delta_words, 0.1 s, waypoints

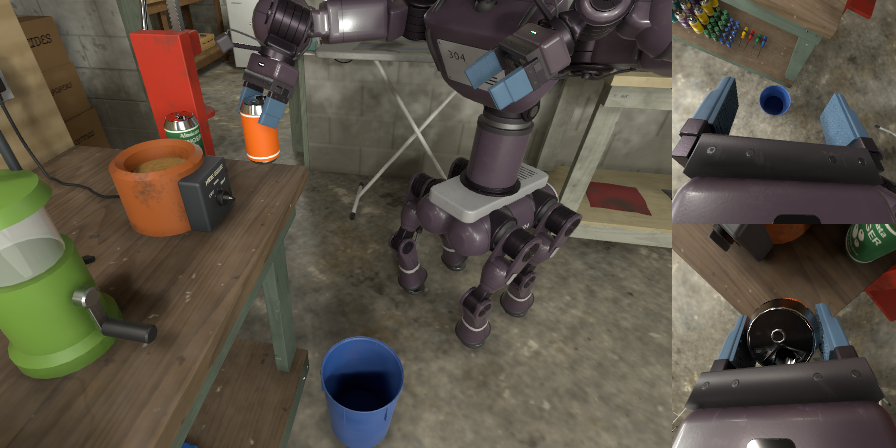R -152 269 713, -38 86 -34, -67 0 74, 64. L 238 186 615, -80 59 -6, -6 2 100, 94. Camera 1266, 0 60 80, 100 1 0

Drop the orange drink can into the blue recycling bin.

R right 5 up 5 near 2 tipaway 0 close 5 L right 0
